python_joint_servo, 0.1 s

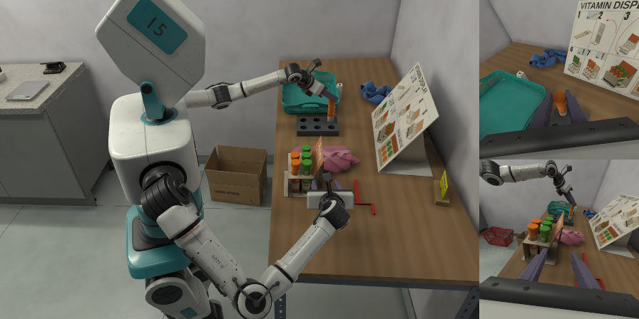R joints 31 38 -28 97 -87 59 -50, 538 -79 123, 30 85 -42, 95 -33 2, 60. L joints 62 32 -39 60 -150 59 27, 777 396 147, 75 16 -64, 21 -98 0, 32. Torso joints 387. Base. Camera 120 -895 966, 14 77 -63, 97 -24 -8
right.servo_j([0.548, 0.655, -0.490, 1.698, -1.518, 1.035, -0.870])
right.gripper.move(0.060)
left.servo_j([1.078, 0.565, -0.674, 1.049, -2.619, 1.038, 0.467])
left.gripper.move(0.032)
torso.move(0.387)
base.move(0.000, 0.000, 0.000)

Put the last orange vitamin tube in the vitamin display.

left.servo_j([1.085, 0.567, -0.673, 1.053, -2.615, 1.048, 0.465])
left.gripper.move(0.000)
